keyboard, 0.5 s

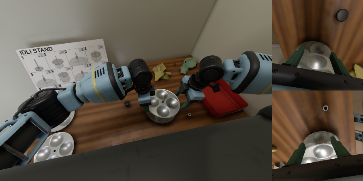R 216 453 274, -18 98 -1, 7 0 -100, 70. L 48 455 263, 17 98 1, -7 0 100, 71. Base. Camera 563, 0 80 60, 100 0 0

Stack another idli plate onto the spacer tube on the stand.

R> f30 x1 L> f29 x1
